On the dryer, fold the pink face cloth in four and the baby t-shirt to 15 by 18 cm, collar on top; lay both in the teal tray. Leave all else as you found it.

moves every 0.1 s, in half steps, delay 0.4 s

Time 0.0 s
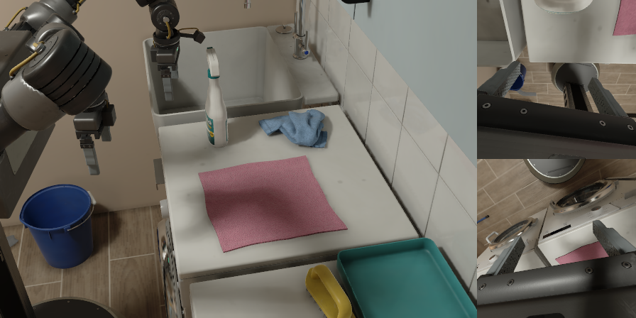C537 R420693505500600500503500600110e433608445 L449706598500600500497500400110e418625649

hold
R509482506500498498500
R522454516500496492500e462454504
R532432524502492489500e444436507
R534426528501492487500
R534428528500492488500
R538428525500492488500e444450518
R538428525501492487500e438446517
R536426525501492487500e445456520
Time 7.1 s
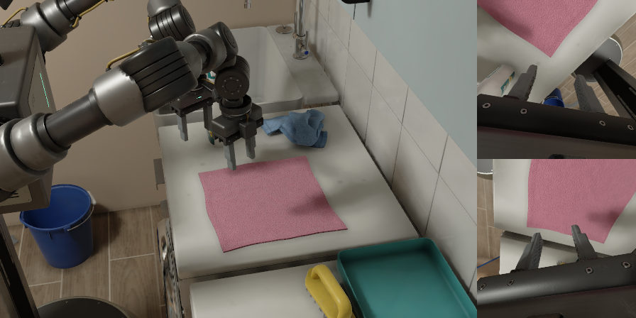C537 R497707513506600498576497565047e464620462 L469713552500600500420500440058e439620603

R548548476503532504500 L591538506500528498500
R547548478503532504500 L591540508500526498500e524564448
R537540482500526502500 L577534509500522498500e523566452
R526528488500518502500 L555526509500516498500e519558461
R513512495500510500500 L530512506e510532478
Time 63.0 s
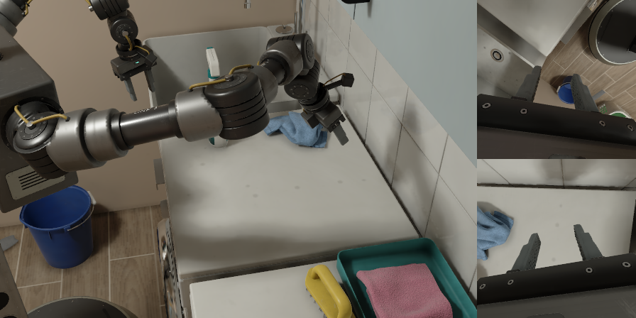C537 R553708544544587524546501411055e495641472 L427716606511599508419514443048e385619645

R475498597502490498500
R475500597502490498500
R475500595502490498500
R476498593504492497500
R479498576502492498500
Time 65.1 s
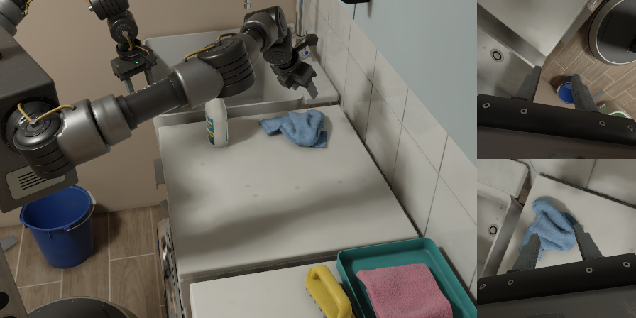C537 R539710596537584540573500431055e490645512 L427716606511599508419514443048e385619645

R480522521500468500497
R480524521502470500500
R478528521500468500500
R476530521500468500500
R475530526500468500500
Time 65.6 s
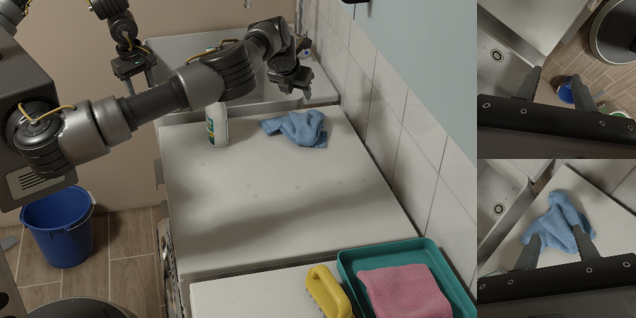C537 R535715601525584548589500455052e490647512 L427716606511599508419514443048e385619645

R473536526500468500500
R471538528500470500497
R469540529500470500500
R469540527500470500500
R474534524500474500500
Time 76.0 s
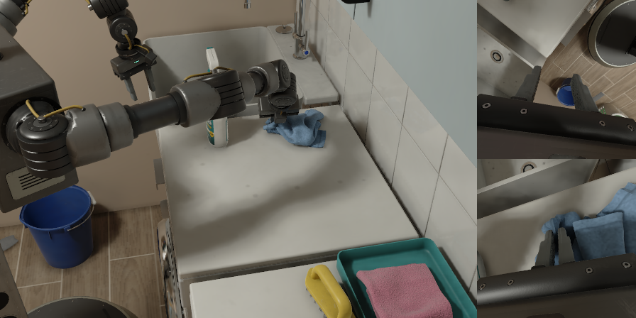C537 R520745615494583556599500510008e485669528 L427715606513599505420514442048e384620646

R508436478504510501500 L505492497490494490500
R505436476506512501500 L505492497490496490500
R503438475506512501500 L505490497488494490503
R501436473508514498500 L505490497490494490500
R500438471508516498500 L505490497490494492500
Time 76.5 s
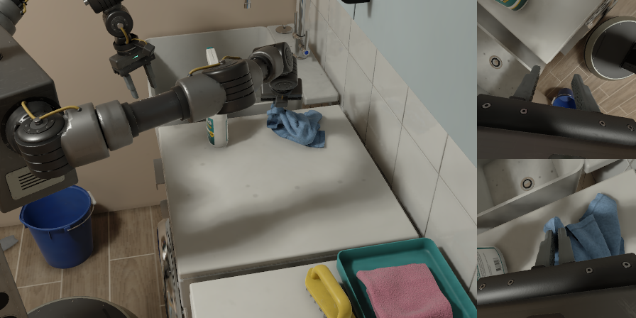C537 R523727610500580559600500500008e490658516 L428713606522598497424515436051e379621651

R499438467510516498500 L505492497490496492500
R499438465510516498500 L506490499490494490500
R498440462510516498500 L504490497490494490500
R498440462510516498500 L504490497488494490500
R497442458510516498500 L505492497490496490500
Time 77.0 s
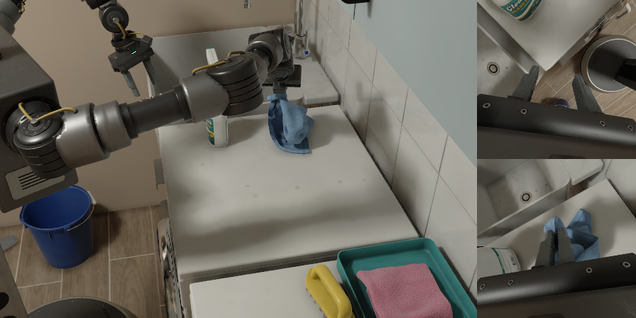C537 R523711603509576564599499487008e494649502 L430710605530595489429515431054e373624657

R495442458510516498500 L506490499490496490503
R495444456510516498500 L506490499490494492500
R497446454508516498500 L506490499490494492504
R497446454510516498500e491472447 L505490497490494490500
R495450454510516498500e491478447 L504490497490494490500
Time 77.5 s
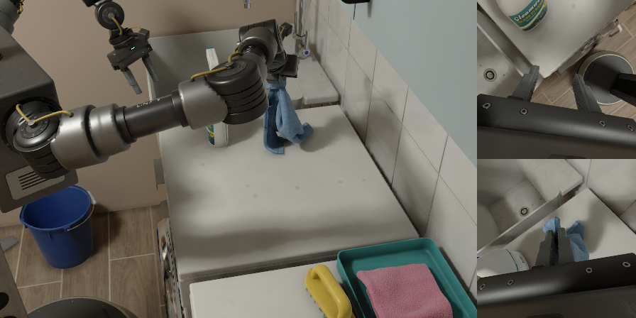C537 R523695593520570569596499473007e496643486 L431708604539590482433514427054e368627662

R493450455510514498500e490480451 L504490497488494490500
R493452455507514496500e490484453 L505490497488494490500
R494454452507516494500e489482455 L506490499490494490500
R492456451507516494500 L506490499490496490503
R490454451507514494500 L504490499490496490500
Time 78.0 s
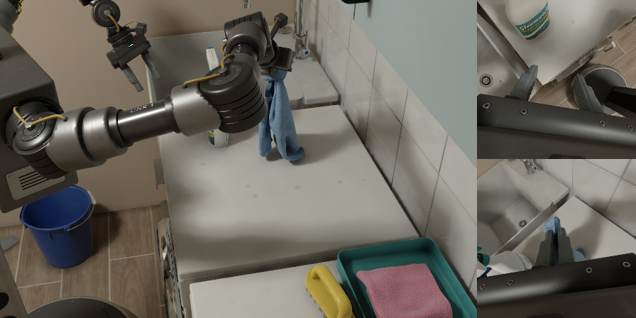C537 R522681581532563571591500459007e494637472 L433705604547585476439512422058e362631666

R488454449507514494500 L504490499490494490500
R487456448507514494500 L504490499490494492500
R487458446507516494500 L505488497490494492500e482510510
R487458448507516494500 L505488497490494490500e481510508
R485458446507514494500 L506488499490494490500
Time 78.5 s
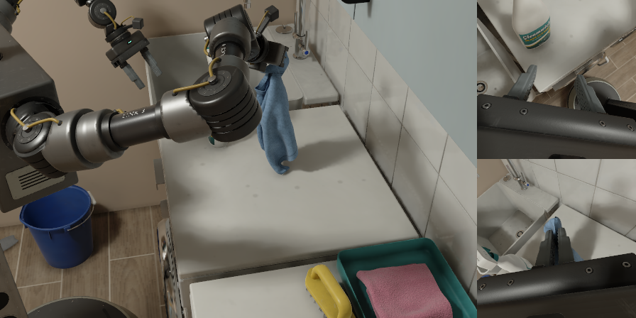C537 R519669569544556570585499447007e491633459 L434703603555578471443509418061e357635670

R480458445507514494500 L504490499490494490503
R480460443507516494500 L506490499490494490500
R482464442507516494500 L506490499488494490500
R480464443507516494500e475478468 L506488499490496490500
R480466441505514495500e471476467 L504490499490496490500
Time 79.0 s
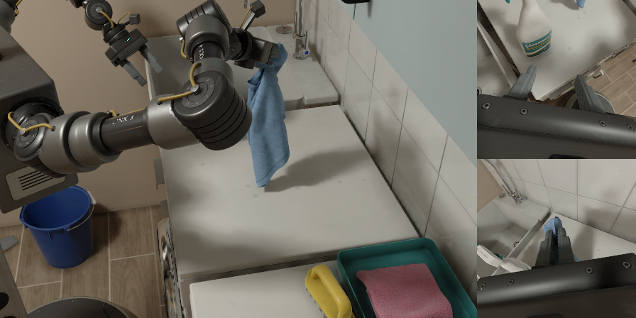C537 R516658555556549567577499436007e486629449 L436700603563570467449506414061e353639672

R480466441505514495500e466472464 L504490499490494492500
R482474451505512495500e467472470 L504490499491496494500
R486482464504510497500 L502494500495496495500
R494492481 L502498500497498496500
R499496494500502500500
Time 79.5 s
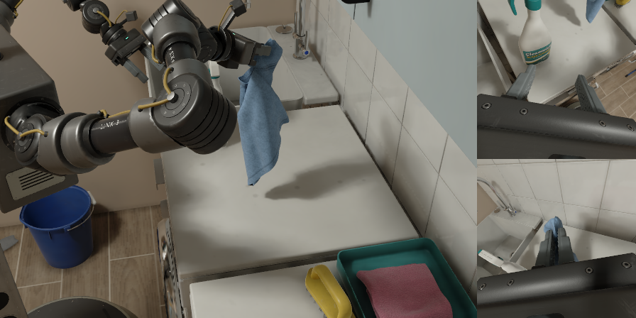C537 R510649539567541562568500427007e480625439 L437697603570561464453502412064e349644675

hold
hold
L498498500
hold
hold
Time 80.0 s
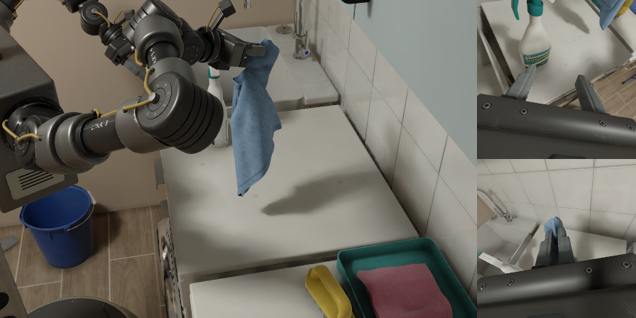C537 R508645533571538559564500423007e475621434 L438696602573558463455500411064e347646675

hold
hold
R498500498
hold
hold
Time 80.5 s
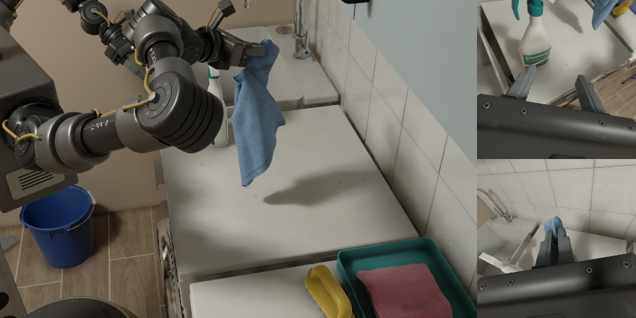C537 R508645533571538559564500423007e475621434 L438696603573558463455500411064e347646675

hold
hold
hold
hold
hold
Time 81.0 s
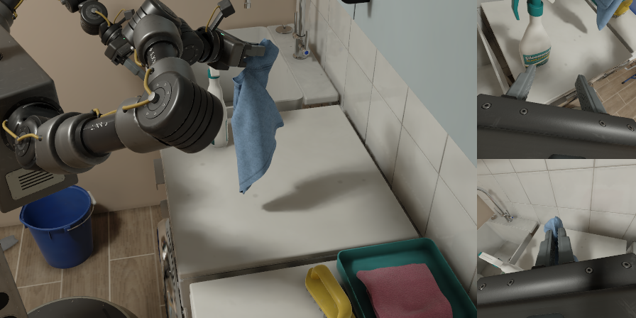C537 R508645533571538559564500423007e475621434 L438696602573558463455500411064e347646675

hold
hold
hold
hold
hold
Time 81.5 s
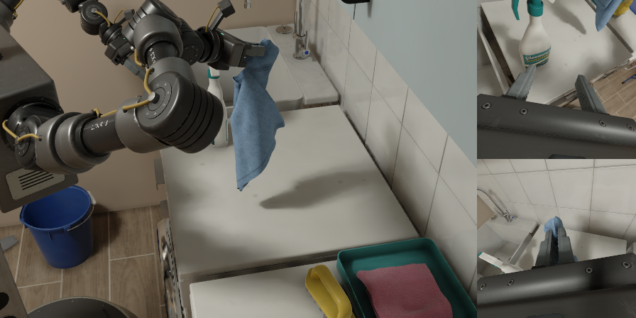C537 R508645533571538559564500423007e475621434 L438696602573558463455500411064e347646675

hold
hold
hold
hold
hold
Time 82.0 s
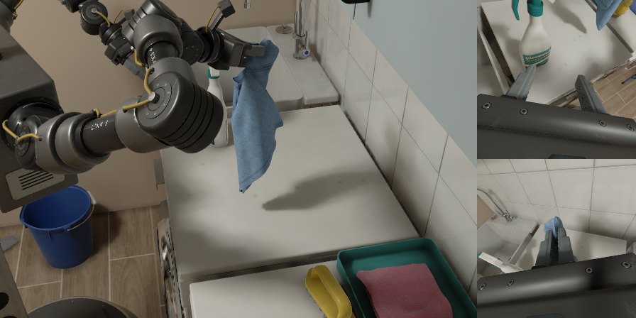C537 R508645533571538559564500423007e475621434 L438696602573558463455500411064e347646675

hold
hold
hold
hold
hold
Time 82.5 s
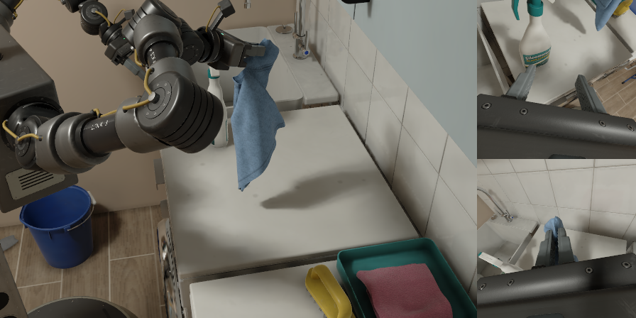C537 R508645533571538559564500423007e475621434 L438696602573558463455500411064e347646675

hold
hold
hold
hold
hold
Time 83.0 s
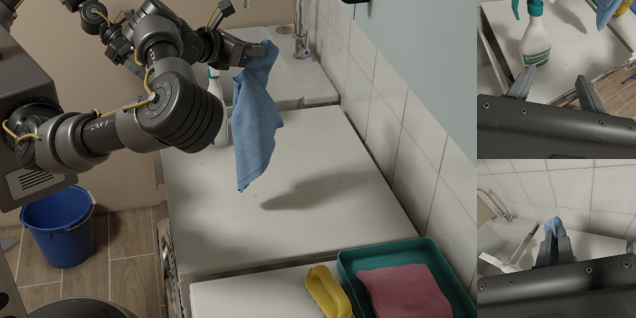C537 R508645533571538559564500423007e475621434 L438696602573558463455500411064e347646675

hold
hold
hold
hold
hold
hold
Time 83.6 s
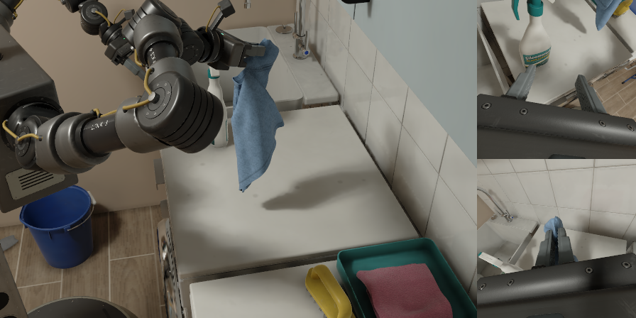C537 R508645533571538559564500423007e475621434 L438696602573558463455500411064e347646675

hold
R500500502
R499500504 L502500500 B500500498
R499500506 L504500497 B500500495
R499500506500498500500 L505500495500502500500 B500500493
R500500508 L505500493 B500500491
R500500510500498500500 L505500493500502500500 B500500489
R499498516500498500500 L505500493 B500500487
R498498521500496500500 L505500495500502500500 B500500486
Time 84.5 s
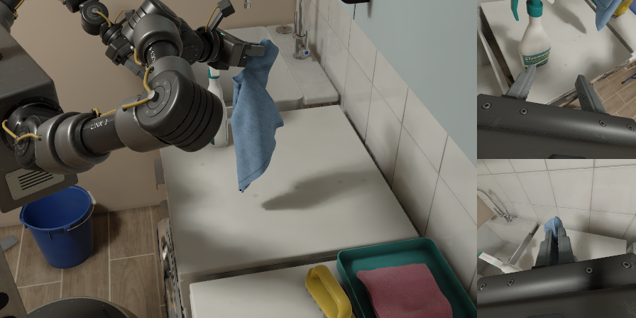C537 R508645533572538558563500423007e474620434 L438696602573558463455500411064e348646675

R497498525500494500500 L505500495 B500500484
R498500529500494500500 L503500495500502500500 B500500482
R496500531502494500500 L503500495 B500500481
R497500535502494500500 L503500495500502500500 B500500480
R496498540500492500500 L503500495 B500500479
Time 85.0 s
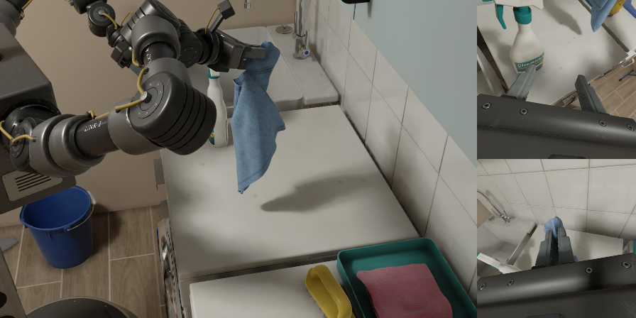C537 R508645530572538557562500422007e472620432 L443696597570558459449500414064e357646675

R497498544500492500500 L503500495 B500500477
R497500544500492500500e508488529 B500500476
R497500546500492500500e508488529 L502500498500502500500 B500500476
R496498548500490498500e510490531 L502498498 B500500476
R494500550500490500500 L502498498 B500500475
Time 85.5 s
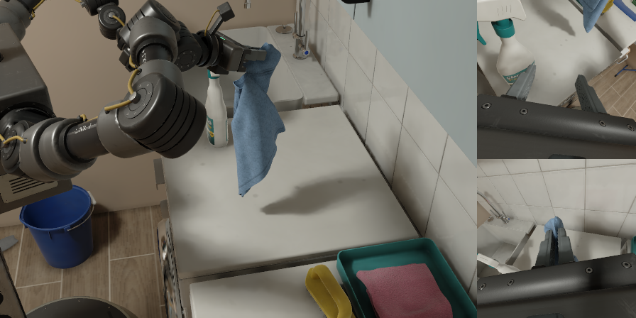C537 R508645528573538557561500421007e468619429 L449696589567558453442500418064e369646674

R494500552500490500500 B500500475
R496500552500490500500 B500500475
R496498552502490500500 L500500498 B500500475
R496500552502490500500 B500500475
R496500552500490500500 B500500476
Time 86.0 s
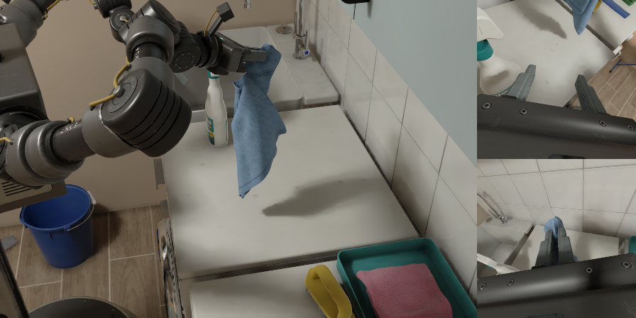C537 R508645526574538556560500420007e463616427 L455696579562558447435500424064e383646671

R496500552500490500500 B500500476
R496498552500490500500 L498500502 B500500477
R496500550500490500500e511494532 L499500504 B500500478
R496500550500490500500 L499500504 B500500480
R496498548502492500500 L497500505500498500500 B500500481
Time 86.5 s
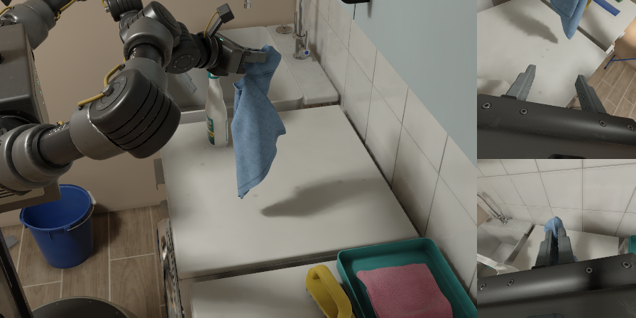C537 R508645526574538556560500420007e459615426 L460696569557558441428500431064e397646667

R495498546502492500500 L497500505 B500500482
R498500539500492498500 L497500505 B500500484
R497500537500492498500 L499500504 B500500486
R497500535500494500500 L497500507500498500500 B500500487
R496498531500494500500 L497500507 B500500488
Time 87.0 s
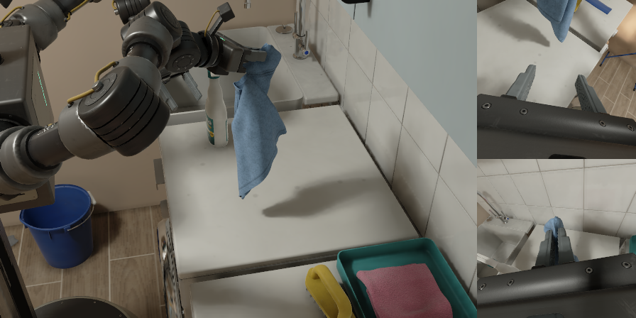C537 R508645527573538556561500421007e456614426 L463696562552558437423500436064e407646664

R497498527 L497498507 B500500491
R497500525500496500500 L497498507500498500500 B500500493
R498500521500496500500 L498500509 B500500495
R499498516500496500500 L498502509500498500500
R499500513 L497500507500498500500
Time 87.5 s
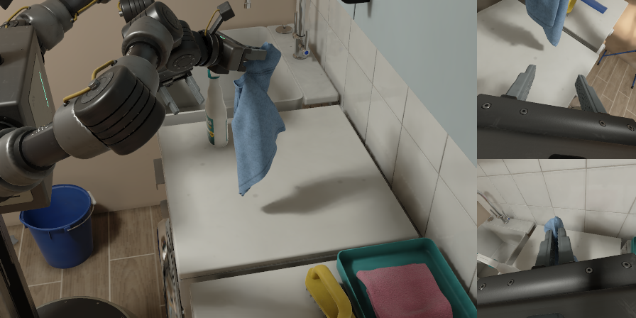C537 R508645528573538557561500421007e454615427 L464696557550558435421500439064e413647662

R498500511500498500500 L497500507
R498500509 L497500507500498500500
hold
hold
hold
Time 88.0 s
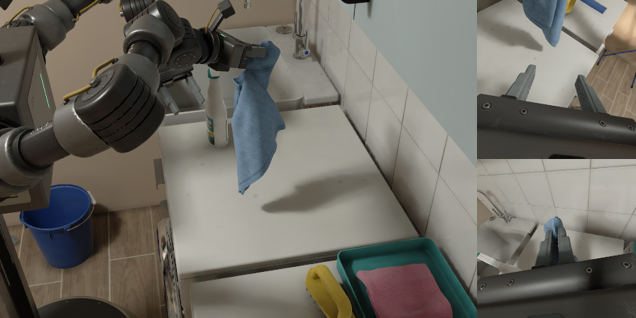C537 R508645531572538558563500422007e454615429 L464696557550558435421500439064e414647662

hold
hold
hold
hold
hold
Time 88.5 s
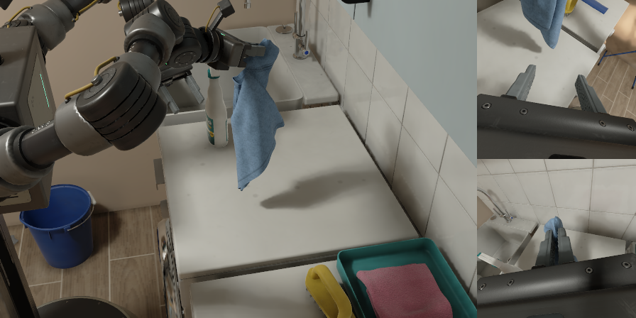C537 R508645532572538558563500423007e454615430 L464696558550558436421500438064e413647663

hold
hold
hold
hold
hold
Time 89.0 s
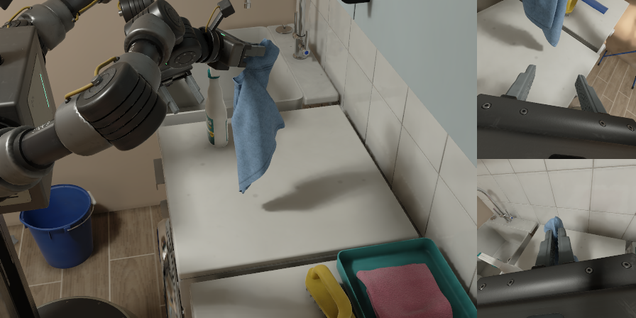C537 R508645532572538558563500423007e454615430 L464696558550558436421500438064e413647663

hold
hold
hold
hold
hold
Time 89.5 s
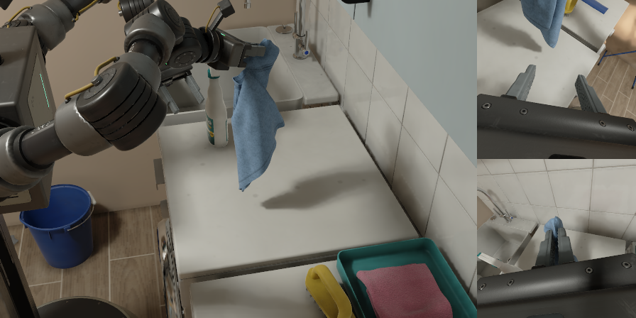C537 R508645532572538558563500423007e454615430 L464696558550558436421500438064e413647663

hold
hold
hold
hold
hold
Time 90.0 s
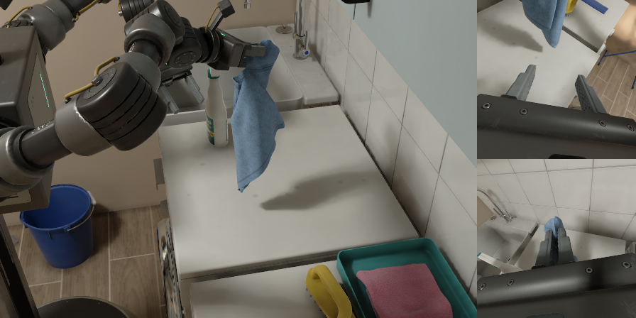C537 R508645532572538558563500423007e454615430 L464696558550558436421500438064e413647663

L503498495495498495505
L506496491490498490513
L509496486485496487500
L511494483480496484509
L510492482478496482500
